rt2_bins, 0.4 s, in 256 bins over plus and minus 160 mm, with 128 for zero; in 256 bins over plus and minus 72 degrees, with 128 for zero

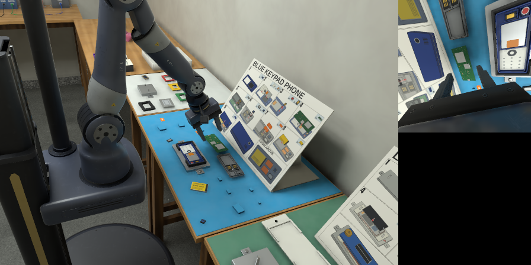R 430 30 859, 40 3 -92, -91 -5 -40, 58. Base. Camera -4 -788 1460, 36 76 -55, 92 -39 7

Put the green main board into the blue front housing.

0 138 129 117 126 150 128 121 128 128 128
